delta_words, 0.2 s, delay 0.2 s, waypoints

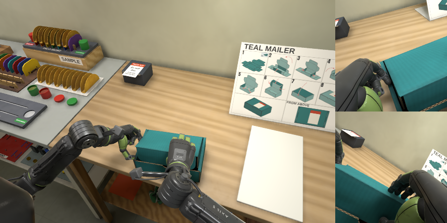R -20 634 451, -5 88 46, 22 -44 87, 51, tips 15 19 124, 21 82 125, 4 88 125, -12 86 121, -27 82 109. L -152 660 503, 40 91 -12, -27 -1 -96, 36, tips 15 -9 117, 15 -76 118, 6 -44 74, -10 -40 66, -21 -39 60. Base. Camera 1580, -5 69 72, 100 7 0

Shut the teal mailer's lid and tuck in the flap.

R down 8 near 2 tipnear 18 tipleft 4 close 7t500505499i500495500m500499500r500500500l500502500 L left 20 up 15 away 10 tipnear 1 open 4t500500500i500492500m500500500r500500501l501500500 B500500500
